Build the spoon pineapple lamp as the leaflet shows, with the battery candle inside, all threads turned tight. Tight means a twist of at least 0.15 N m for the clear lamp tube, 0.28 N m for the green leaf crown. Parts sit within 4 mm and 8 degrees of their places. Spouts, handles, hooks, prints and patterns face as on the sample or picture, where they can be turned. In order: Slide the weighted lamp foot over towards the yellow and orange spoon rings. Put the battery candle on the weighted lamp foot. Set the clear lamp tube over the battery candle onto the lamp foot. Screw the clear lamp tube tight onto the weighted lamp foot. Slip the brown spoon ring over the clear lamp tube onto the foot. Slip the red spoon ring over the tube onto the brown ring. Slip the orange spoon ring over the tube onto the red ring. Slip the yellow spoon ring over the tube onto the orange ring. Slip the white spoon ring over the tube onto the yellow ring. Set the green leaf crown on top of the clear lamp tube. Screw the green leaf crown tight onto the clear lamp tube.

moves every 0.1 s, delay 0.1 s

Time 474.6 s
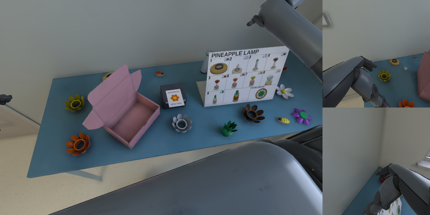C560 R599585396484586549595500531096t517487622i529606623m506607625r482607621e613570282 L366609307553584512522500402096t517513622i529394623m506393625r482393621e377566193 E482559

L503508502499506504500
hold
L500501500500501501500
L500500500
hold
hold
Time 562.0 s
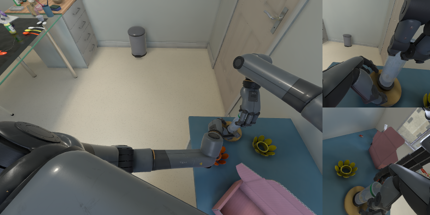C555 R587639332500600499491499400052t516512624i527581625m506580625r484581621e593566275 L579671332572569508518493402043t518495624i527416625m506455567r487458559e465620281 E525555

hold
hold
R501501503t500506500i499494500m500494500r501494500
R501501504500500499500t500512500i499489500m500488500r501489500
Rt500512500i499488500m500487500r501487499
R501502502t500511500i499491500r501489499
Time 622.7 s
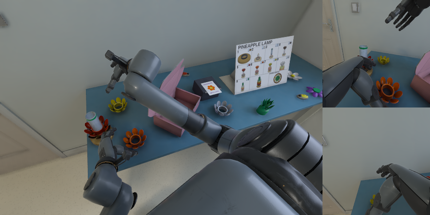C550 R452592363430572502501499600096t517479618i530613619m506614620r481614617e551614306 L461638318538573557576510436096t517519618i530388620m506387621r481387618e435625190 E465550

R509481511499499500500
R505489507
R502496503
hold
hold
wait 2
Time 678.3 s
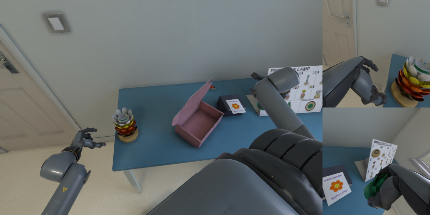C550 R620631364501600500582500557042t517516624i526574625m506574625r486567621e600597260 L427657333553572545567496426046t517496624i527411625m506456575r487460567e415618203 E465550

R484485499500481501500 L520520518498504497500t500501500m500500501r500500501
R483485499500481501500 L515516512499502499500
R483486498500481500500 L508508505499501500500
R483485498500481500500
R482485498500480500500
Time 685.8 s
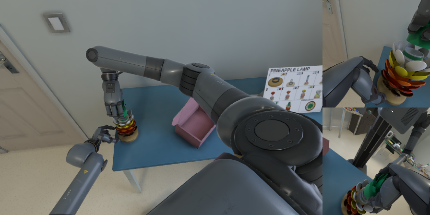C550 R454629351501600500511500401042t516516624i526574625m506574624r486567621e525575336 L440669343560571538561490422041t517493624i527415625m506456575r487460567e419619216 E465550

L512510508
L511510508
L510509507
Rt503525495i500488498m499489496 L509507505
L505504503
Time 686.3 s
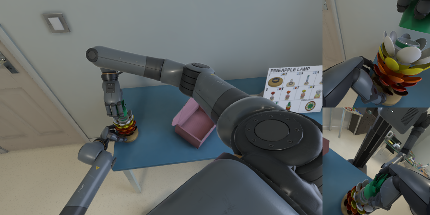C550 R454629351501600500511500401042t516516624i526574625m506574624r486567621e525575336 L446674347560571538561490421041t517493624i527415625m506456575r487460567e425620221 E465550

hold
hold
hold
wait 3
L500501500
L500504500
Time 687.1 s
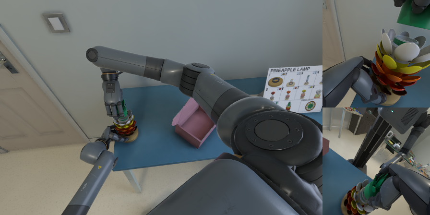C550 R454629351501600500511500401042t516516624i526574625m506574624r486567621e525575336 L446675348560571538561490422041t517493624i527415625m506456575r487460567e427621222 E465550

L500507500i500499500
L500509499
L501511499
L501513499
L500514499i500498501
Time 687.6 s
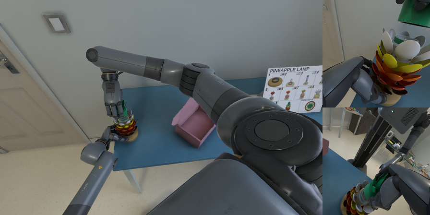C550 R454629351501600501511501401042t516516624i526574625m506574624r486567621e524575337 L446676349560570539561492421042t518494624i527416625m506456575r487460567e427621223 E465550

R500501502 L501514499t499499500
L501515499i500497501
R500501503 Lt498498500
Li500496500
L501516500
Lt499498500i500501500m500500499r500500499
Lt499494500i500505500m500500497r500500497
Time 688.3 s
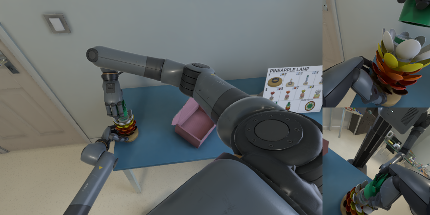C550 R454629352501600501511501401042t516516624i526574625m506574624r486567621e524575338 L446676349560569540561493421042t518495624i527416625m506456575r487460567e428621224 E465550

hold
R499505504 Lt499494500m500500497r500500497
R499510506 Lt499495500i500502500m500500497r500500497
R499513506t504525495i500488498m499489497 Lt499496500i500501500m500500497
R499512504 Lt499497500r500499498
R499509503 Lt499498500i500500501m500501500r500499500
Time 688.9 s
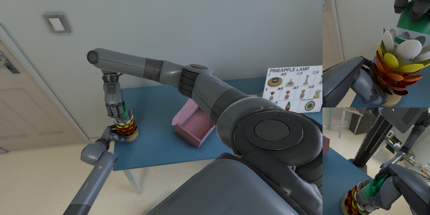C550 R453632353501600501511501401042t517516624i526574625m506574624r486567621e523576337 L446676349560569540561493421043t518495623i527417625m506456570r487460562e427621224 E465550

Lm500500501r500500501
Li500499500m500500502r500500502
hold
Lt499499500m500500502r500500502
hold
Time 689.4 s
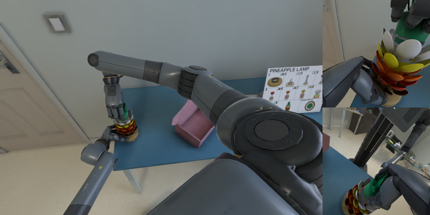C550 R453634353501600501511501401042t518516624i526574625m506573624r486567621e523577337 L446676349560569540561493421043t518496623i527417624m506456571r487459563e427621224 E465550

hold
Lm500500501
hold
R499503504t501525495i500488498m499489497
R499503506
Lr500500501
hold
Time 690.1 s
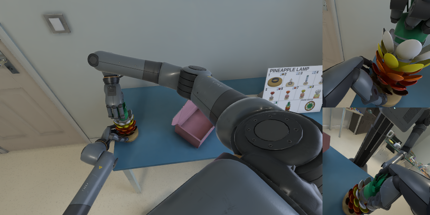C550 R453634353501600501511501401042t517516624i526574625m506574624r486567621e522577336 L446676349560569540561493421043t518496623i527417624m506456573r487459565e427621224 E465550

Li500499501
hold
R500502502
R500503501
R500504500
R500506500
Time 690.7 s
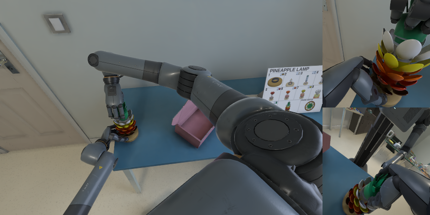C550 R453634353501600501511501401042t517516624i526574625m506574624r486567621e523577336 L446676349560569540561493421043t518496623i527417625m506456573r487459565e428621224 E465550

R500507502
R500508502
R499508502
R500502502
hold
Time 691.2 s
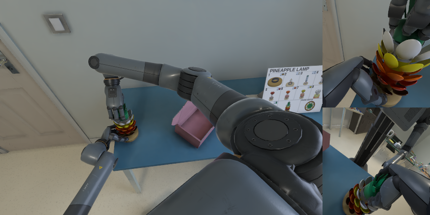C550 R453636353501600501511501401041t517515624i526574625m506573624r486567621e522578336 L446676349559569540561494421043t518496623i527417625m506456573r487459565e428621224 E465550

hold
hold
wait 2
L501516498
Re500492503
R499502502e500484506
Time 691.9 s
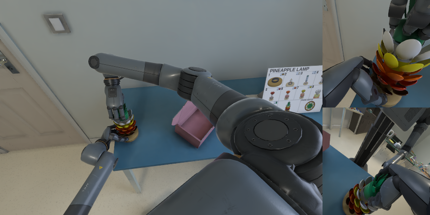C550 R454636353501600501511501401041t517515624i526574625m506573624r486567621e523578336 L446676349560569541561494421043t518496623i527417625m506456573r487459565e428621224 E465550

Re500481506
Re499482505
hold
hold
hold
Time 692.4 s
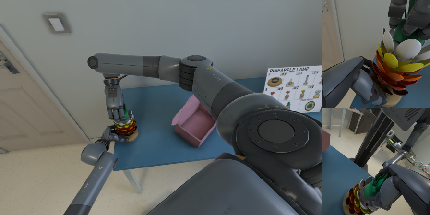C550 R453636352501600501511501401041t517515624i526574625m506573624r486567621e522570339 L446676349560569541561494421043t518496623i527417625m506456573r487459565e428621224 E465550

R499502502499502500500
R499502502498510501500
R499502502498520501500
R499502502499532500500
R499502502499541500500
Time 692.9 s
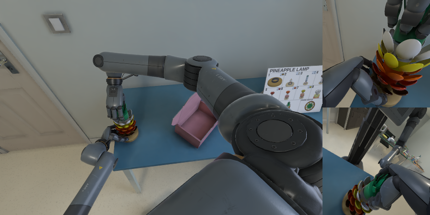C550 R453636352500600500490500401042t516515624i526574625m506573624r486567621e526570339 L446676349560569541561494421043t518496623i527417625m506456573r487459565e428621224 E465550

R499502502499545501500
R499502502499547501500
R499502502499548500500
R498502503500549500500
R498502503500549500500
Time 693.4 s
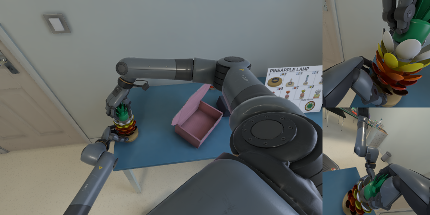C550 R453637352501600501418501443041t516515624i526574625m506573625r486567621e549571339 L446676349560569541561494421043t518496623i527417625m506456573r487459565e427621224 E465550

R499503503500548501500
R499503503500549501500
R498502502500548500500t504525495i500488497m499489496
R498502502500548500500i500488497m499489496
R498503503500548500500t505525495i500488498m499489496 L501517498
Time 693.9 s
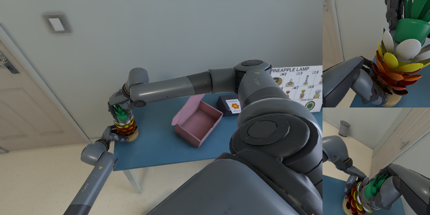C550 R453637352502600499407502537041t516516624i526574625m506574624r486567621e563574334 L446676349560569540561494421043t518496623i527417625m506456573r487459565e427621224 E465550

R498502503500549500500i500489498m499489496
R498502503500549499500
R498502503500550499500
R499502503500549499500
R499502503500546499500
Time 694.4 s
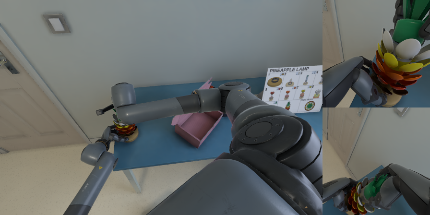C550 R453636353501600498463502593042t516516624i526574625m506574624r486567621e555587331 L446676349560569541561494421043t518496623i527417625m506456573r487459565e427621224 E465550

R498502503500541499500
R498502502500533499500i500488498m499489497
R498502502500523499500
R498502502500512498500
hold
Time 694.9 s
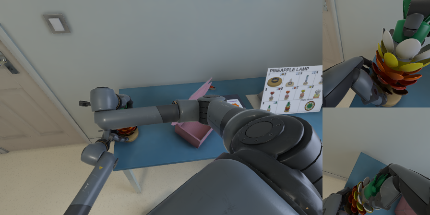C550 R453636353499600498522502597042t517516624i526574625m506574624r486567621e539597327 L446676349560569541561494421043t518496623i527417625m506456573r487459565e428621224 E465550

hold
R498501502501500499500t503518497i500491498m499492498
R498500502t501505500i500497500m500498500
R498499502501500499500t500499500i500501500m500501500r500501500
R497498502t500499500i500501500m500501500r500502500
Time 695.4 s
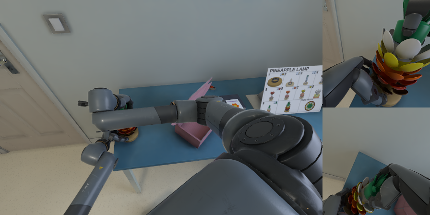C550 R453636353500600499524501597043t517515624i526575625m506575625r486567621e537598326 L446676349560569541561494421043t518496623i527417625m506456573r487459565e428621224 E465550

R497498501t500498500i500502500m500502500r500503500
R497497501500498500500t500498500i500502500m500502500r500503500
R498497502500490500500t500495500i501506500m500505500r499508500
R499498502500479499500t500494499i501510499m500509499r499513500e518490508
R500500503500468499500i501507499m500509499r499513500
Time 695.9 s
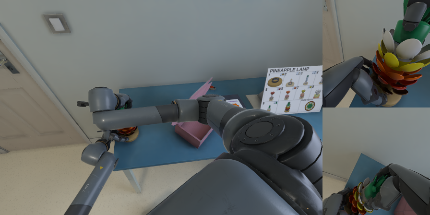C550 R452634353500600500514500599053t516511624i527581625m506580625r485574621e538597327 L446676349560569541561494421043t518496623i527417625m506456573r487459565e428621224 E465550

R500500503500459500500t500498500i500503500m500504500r499509500
R500501502500454500500i500499500e541476507
R500501502500451500500m500498500
R500502503500450500500
R500502503500451500500m500499500 Lt499498500
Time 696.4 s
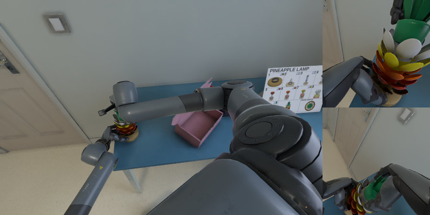C550 R452634352501600500439500579061t516508624i527585624m506586624r484585621e556586331 L446676349560569541561494421043t518496623i527416625m506456573r487459565e428621224 E465550

R500501504500451500500 Lr500500499
R499501504499452501500e506463511
R499501504499454501500e496462513
R500501505500458500500
R500502505500458500500
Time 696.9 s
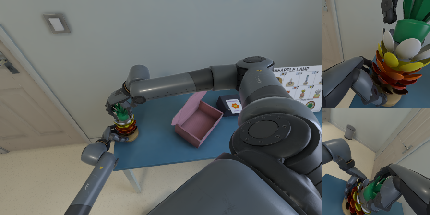C550 R453634352501600501400501504060t516508624i527585624m506585624r484585621e563569336 L446676349560569541561494421043t518495623i527416625m506456573r487459565e428621224 E465550

R499502504499457500500 Lt498499500
R498501503499456500500
R499501503499453500500 Lr500500501
R499501503500450499500
R498501502500449499500
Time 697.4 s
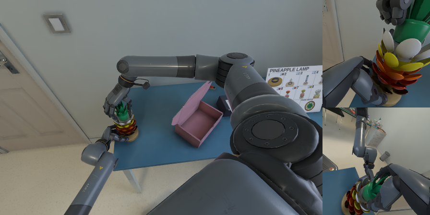C550 R453634353499600501429500430060t516508624i527585624m506585624r484585621e550568339 L446676349559569541561494421043t518496623i527416625m506456573r487459565e428621224 E465550

R498502502499450499500e448501501
R499503502499453499500
R500503503500457499500e455493498
R500504503500466499500
R499503503500477499500
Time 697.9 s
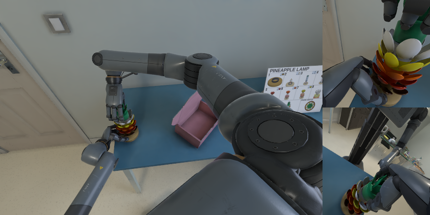C550 R453635353499600500505500400060t516508624i527585624m506585624r484585621e526569340 L446676349560569541561494421043t518496623i527416625m506456573r487459565e428621224 E465550

R499503503500489499500
hold
hold
R500503502500500499500t500501500i500498500m500499500r500499500
R501505502t500506500i499493500m500493500r501493500
R500505502t500512500i499488500m500488500r501488500
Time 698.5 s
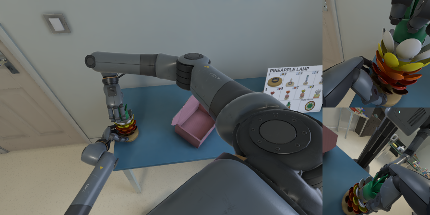C550 R453635353500600500520500402060t516508624i527585624m506585624r484585621e520568339 L446676349560569541561494421043t518496623i527416625m506456573r487459565e428621224 E465550

R500504503t500511500i499488500m500488500r501488500
Rt501497500i499489500m500489500r501489500
R499503502t501506499i500497499m500501499r500498500
Rt502517498i500494499m500500499
Rt502526495i499491497m500499498
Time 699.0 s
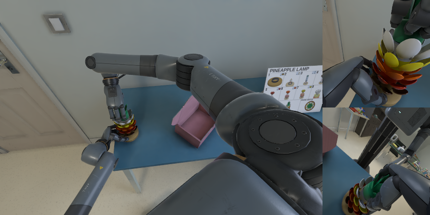C550 R454636353500600500520500402045t517512624i526574625m506574625r485570621e520569339 L446676350560569541561494421043t518495623i527416625m506456573r487459565e428621224 E465550

Rt502522496i499489498m500496499
Rt502523495i499484497m500491498r500497500
R499503501500502500500
R499503501500510500500
R499503502500520500500i499485497
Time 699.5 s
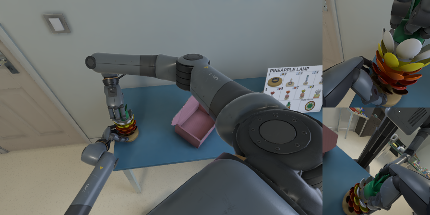C550 R454636353500600500519500402041t516517623i526575624m506575624r485570621e520569338 L446676349560569541561494421043t518496623i527417625m506456573r487459565e428621224 E465550

R500503502499533500500
R500503502499543500500
R500503502500548500500
R500503502500551500500
R499502502499551500500
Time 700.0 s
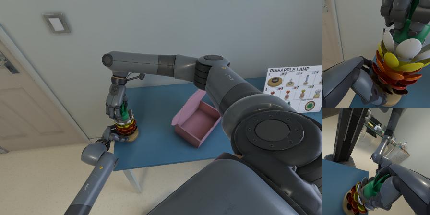C550 R454636353501600501458501409041t516517623i526575624m506575624r485569621e537570340 L446676349560569541561494421043t518496623i527417625m506456573r487459565e428621224 E465550

R500503502499552500500
R500503502500551500500
R500503502500551500500
R499503501500551500500
R499503501499551500500
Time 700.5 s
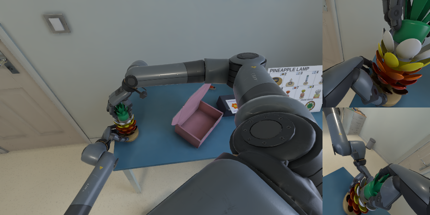C550 R454636353502600500402502481041t516518623i526575624m506575624r485569621e559567337 L446676349560569541561494421043t518495623i527416625m506456573r487459565e428621224 E465550

R499503501499551500500
R498502501500552500500
R498502501500552500500
R498502502499552500500
R498502502499552499500
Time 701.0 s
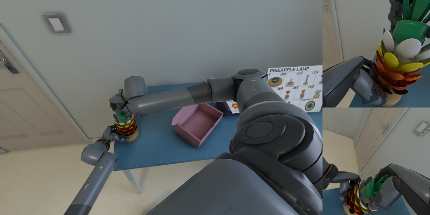C550 R453636353500600499427501568041t515518623i526575624m506575624r485569621e562579332 L446676349560569541561494421043t518496623i527416625m506456573r487459565e428621224 E465550

R498502502500552499500
R498502502500550499500
R498502503499546499500
R498502502499536499500
R498502502500526499500
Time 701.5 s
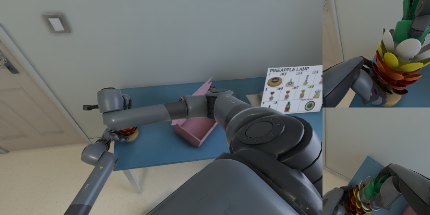C550 R453636353499600499515501599041t515518623i526575624m506575624r485569621e540596328 L446676349560569541561494421043t518496623i527416625m506456573r487459565e428621224 E465550

R498502502499514500500t505522495
R499502502499505500500
hold
hold
R498501503499500499500t503517497i499488498m500494499
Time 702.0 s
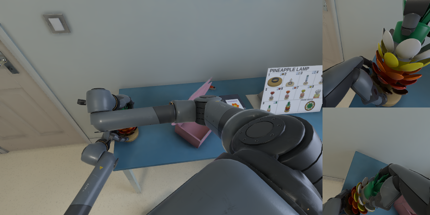C550 R453636353499600500532500595041t516518623i526576625m506575624r485569621e536597327 L446676349560569541561494421043t518496623i527416625m506456573r487459565e428621224 E465550

R498500503t501506500i500496500m500498500
R498499502499500499500t500499500i500501500m500501500r500501500
R498498502t500499500i500501500m500501500r500502500
R498498503t500498500i500501500m500502500r500503500
R498497503499499500500t500498500i500501500m500502500r500503500
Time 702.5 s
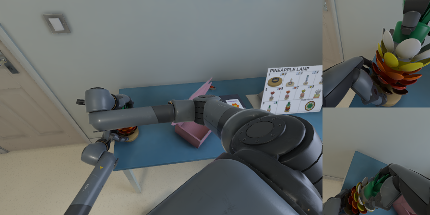C550 R453635353500600500532500595045t516516623i526578625m506577625r485570621e535597327 L446676349560569541561494421043t518496623i527416625m506456573r487459565e428621224 E465550

R498498502499490500500t500494500i501505500m500505500r499507500
R499500502500478500500t501492500i501507500m500507500r499513500e521489508
R500501502500466500500t501494500r499512500
R500502502499456500500
R500502502499450500500e544475508
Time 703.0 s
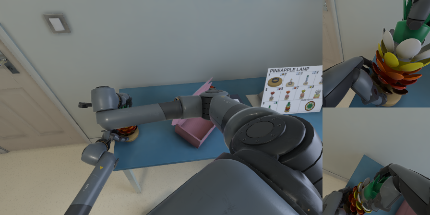C550 R453634353501600500502500600059t517508623i527584625m506584625r484583621e543593330 L447676349560569541561494421043t518495623i527416625m506456573r487459565e428621224 E465550

R500502502500449500500
R500502502500448500500
R500502502499447500500t500501500
R500502502499448501500
R499501502499450501500e505461511
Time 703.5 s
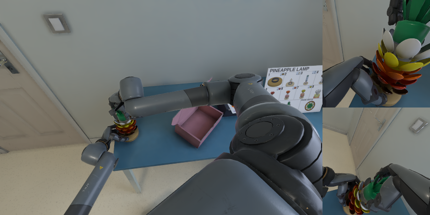C550 R453634353502600500415502552060t517508623i527585625m506585625r484585621e563576333 L446676349560569541561494421043t518495623i527416625m506456573r487459565e428621224 E465550

R499502504499454500500
R499501505500458500500
R500502504499459500500
R500501503499457500500
R499501502499455500500
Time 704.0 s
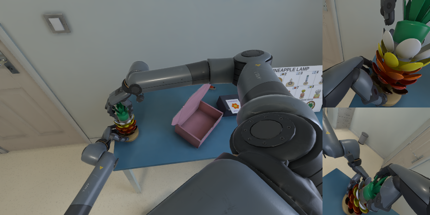C550 R454635353502600502402502480060t517509623i527585625m506585625r484585621e559565338 L446676349560569541561494421043t518495623i527416625m506456573r487459565e428621224 E465550

R498501502499452500500
R498502502499448499500
R498502502499449499500e451505503
R499503502499453499500
R499504502499463499500
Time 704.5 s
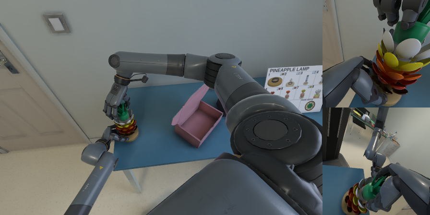C550 R453635353499600502454501411060t517509623i527585625m506585625r484585621e540569340 L446676349560569541561494421043t518495623i527416625m506456573r487459565e428621224 E465550

R500504502500473499500
R500503502500485499500
hold
hold
hold
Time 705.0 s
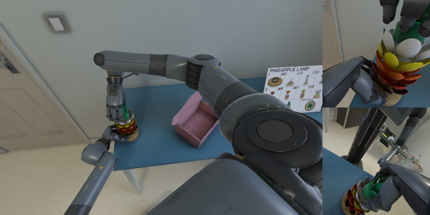C550 R454635353499600501495501400060t517509623i527585625m506585625r484585621e528570340 L446675349560569541561494421043t518495623i527416625m506456573r487459565e428621224 E465550

R500504503500500499500t500506500i500495500m500494500r500495500
R500506503t500512500i499489500m500489500r501489500
R500506503t500512500i499488500m500488500r501488500
Rt500511500i499488500m500488500r501488500
R499503502t500502500i500499500m500500499r500496500
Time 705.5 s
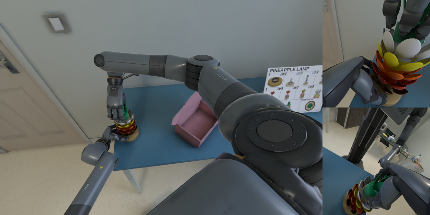C550 R454636353500600501495501400043t517516624i526575625m506575625r485573621e527570339 L446676349560569541561494421043t518495623i527416625m506456573r487459565e428621224 E465550

Rt501512498i500495498m500499498
Rt502522496i499491498m500497498
Rt502523495i499489497m500495498
Rt502524495i499486498m500491499r500499499
Ri499485497r500497499
R499503501499502500500
R499503501499510500500i499486497m500492498
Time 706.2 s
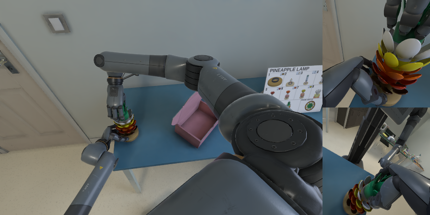C550 R454636353500600502495502400041t516518623i526575625m506576625r485571621e527570339 L446675349560569541561494421043t518495623i527416625m506456573r487459565e428621224 E465550

R499503502499520500500
R500503501499533499500
R500503501499543499500
R500503501499548500500
R500503501500551500500
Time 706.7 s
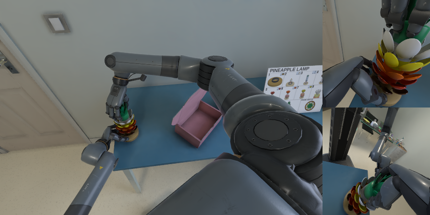C550 R454636353501600501452502413041t515518623i526575625m506576625r485569621e540571340 L446675349560569541561494421043t518495623i527416625m506456573r487459565e428621224 E465550

R500503501500552500500
R500503501499552500500t505524495m500491498
R499503501498552500500
R499503501498552501500
R499503500499552501500
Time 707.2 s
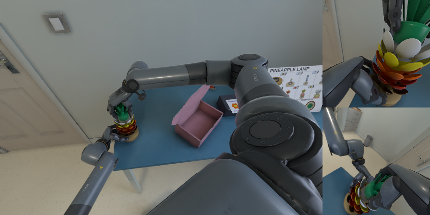C550 R454637353503600500401503488041t515518623i526575625m506576625r485569621e560568337 L447675349560569541561494421043t518495623i527416625m506456573r487459565e428621224 E465550

R499503500499553500500
R499502501499553500500
R499502501499553500500
R498502502499553499500
R498502502499552499500
